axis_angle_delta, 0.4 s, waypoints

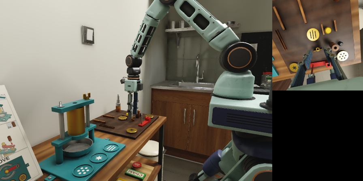R 494 -53 66, 1 0 -100, 2 -100 0, 47. Base. Camera 78 727 339, 45 -88 -17, -89 -46 1

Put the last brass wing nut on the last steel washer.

position: -0.1 0.0 -2.5; rotation: -0.26 0.96 0.00 0.5
base: 0.0 0.0 0.0
